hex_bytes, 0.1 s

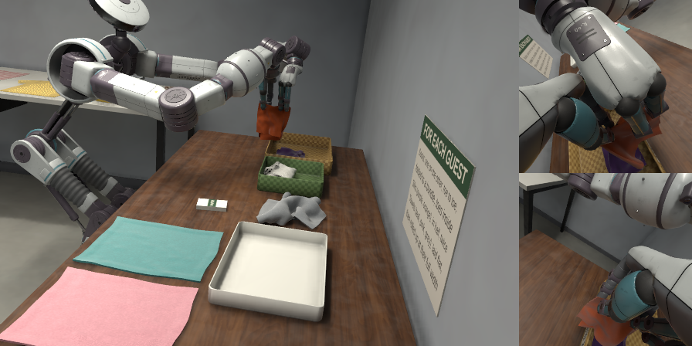R 54 393 1961, -1 100 -1, 15 2 99, 0, tips 21 47 154, 30 66 154, 5 63 155. L 132 391 1946, -1 100 0, 15 0 99, 0, tips 22 -45 154, 30 -64 155, 6 -64 155. Base. Camera 1402, 3 33 94, 100 -9 0

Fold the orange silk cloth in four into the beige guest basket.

77F8CD800800800800FFF80080080080080080080080080077D8C6802800800800FFF800800800800800800800800800800800800
